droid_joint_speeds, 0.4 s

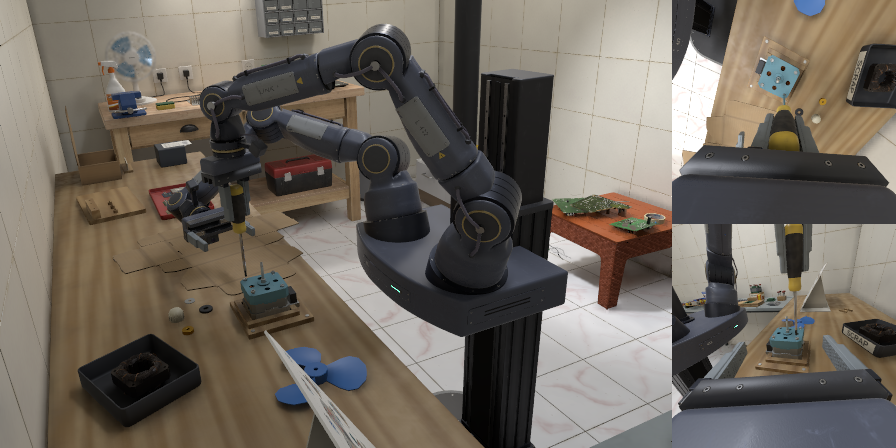R joints 45 62 33 74 22 92 54, 469 -198 131, -26 96 -7, 97 26 0, 110. L joints -46 46 -12 70 -8 76 150, 466 -78 234, 0 0 -100, 93 36 0, 29. Torso joints 500. Base. Camera 698 995 640, -36 -85 -38, -91 40 -5

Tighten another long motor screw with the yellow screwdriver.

[0.00, 0.00, 0.00, 0.00, 0.00, 0.00, 0.00, 0.00, 0.05, 0.02, 0.05, 0.03, -0.03, -0.05, 0.08, 1.00, 0.001, 0.000, 0.000, 0.000]
